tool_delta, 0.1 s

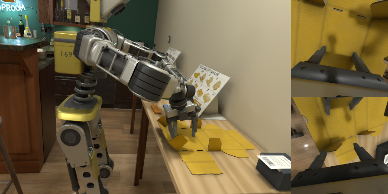R 198 387 758, 32 95 5, 93 -32 15, 87. L 237 463 884, 5 96 -27, -99 0 -17, 83. Base. Camera 480, 3 32 95, 99 -11 0

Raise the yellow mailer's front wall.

R499523511498500500499 L494502520500499501501 B500500500
